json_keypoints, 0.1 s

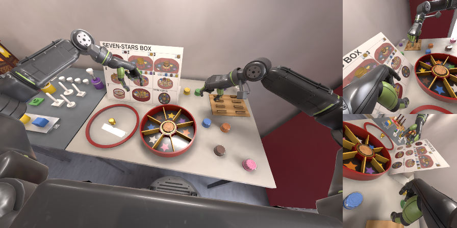R 523 -130 101, 18 0 -98, 29 95 6, 34, tips 14 13 124, 15 80 125, 6 44 74, -10 40 66, -21 40 60. L 495 224 159, -26 -23 -94, -63 78 -1, 33, tips 15 -14 124, 15 -80 125, 6 -43 74, -10 -40 66, -22 -39 60. Base. Camera 96 9 505, 59 7 -80, 11 -99 0
{"right": {"points": [500.7, -130.8, 219.3, 514.7, -156.2, 99.7, 530.6, -104.7, 102.8], "thumb": [14.5, 13.0, 124.5], "index": [15.0, 80.0, 125.3], "middle": [6.4, 44.0, 73.7], "ring": [-9.5, 40.0, 65.8], "little": [-21.0, 39.5, 59.6]}, "left": {"points": [526.8, 251.2, 271.5, 478.6, 244.8, 158.6, 512.0, 203.5, 159.2], "thumb": [15.0, -13.5, 124.3], "index": [15.1, -79.7, 125.4], "middle": [6.2, -43.5, 74.0], "ring": [-9.7, -40.1, 66.0], "little": [-21.7, -39.4, 59.6]}, "base": [0.0, 0.0, 0.000]}

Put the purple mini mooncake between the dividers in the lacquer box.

{"right": {"points": [540.8, -154.1, 216.3, 555.8, -183.9, 98.0, 577.6, -134.8, 100.6], "thumb": [14.6, 13.1, 124.5], "index": [14.8, 80.0, 125.0], "middle": [6.4, 44.0, 73.8], "little": [-20.8, 39.5, 59.7]}, "left": {"points": [526.8, 251.3, 271.4, 478.6, 245.0, 158.5, 512.1, 203.6, 159.1], "thumb": [15.1, -13.1, 124.3], "index": [15.1, -79.9, 125.4], "middle": [6.2, -43.5, 73.4], "ring": [-9.7, -40.0, 65.3], "little": [-21.6, -39.4, 59.7]}, "base": [-0.1, -0.1, 0.000]}
